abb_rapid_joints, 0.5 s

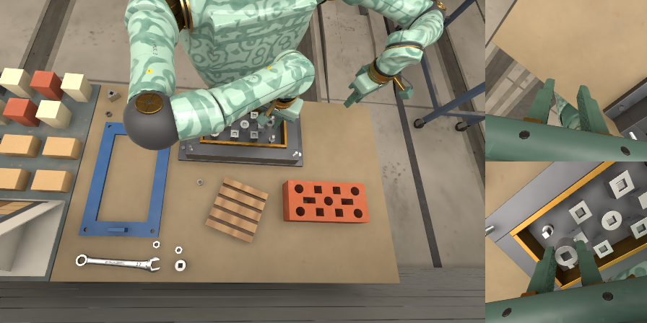R joints 109 19 -97 124 -116 100 -62, 338 -45 110, 1 -1 -100, -70 -71 0, 27. L joints 69 61 -53 136 136 -134 -53, 356 242 109, 1 0 -100, 13 -99 0, 31. Torso joints 279. Base. Camera 581 -295 691, -26 21 -94, 37 92 10
T_ROB_R: MoveAbsJ [109.1,19.2,-96.8,124.1,-115.6,99.9,-62.3], vmax, fine, tool0;
T_ROB_R: g_MoveTo 26.7;
T_ROB_L: MoveAbsJ [68.6,61.0,-53.5,136.4,135.6,-134.2,-53.0], vmax, fine, tool0;
T_ROB_L: g_MoveTo 31.0;
Set_torso [279.2];
Set_base [0.0,0.0,0.0];

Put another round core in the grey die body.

T_ROB_R: MoveAbsJ [108.5,11.2,-95.4,124.1,-115.4,99.5,-60.1], vmax, fine, tool0;
T_ROB_R: g_MoveTo 19.0;
T_ROB_L: MoveAbsJ [68.5,61.0,-53.4,136.4,135.5,-134.1,-53.1], vmax, fine, tool0;
